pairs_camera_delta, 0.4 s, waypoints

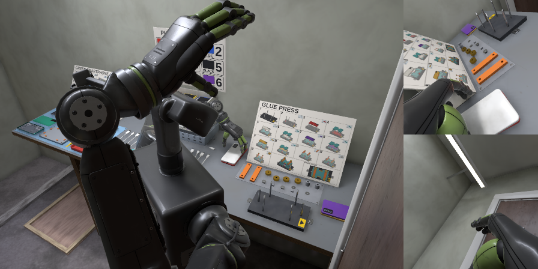R 32 -122 450, 74 -2 68, 28 -90 -33, 96, tips 15 -12 123, 21 106 124, 4 106 125, -13 107 122, -28 104 102. L 157 65 1449, 7 84 54, -86 -23 46, 86, tips 15 4 124, 23 -97 125, 6 -97 125, -10 -40 66, -21 -39 60. Base. Camera 920, -4 -83 -55

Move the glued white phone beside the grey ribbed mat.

R: position x=+0 y=+0 z=+0 rotation rx=+0.0 ry=+0.0 rz=+0.0 | L: position x=+0 y=+30 z=+16 rotation rx=+0.0 ry=-0.4 rz=-0.3 grip=-1 thumb thumb_x=+0 thumb_y=-1 thumb_z=+0 index index_x=+0 index_y=+0 index_z=+0 middle middle_x=+0 middle_y=+0 middle_z=+0 ring ring_x=+0 ring_y=+0 ring_z=+0 little little_x=+0 little_y=+0 little_z=+0 | base forward=+0 left=+0 turn_left=+0.0
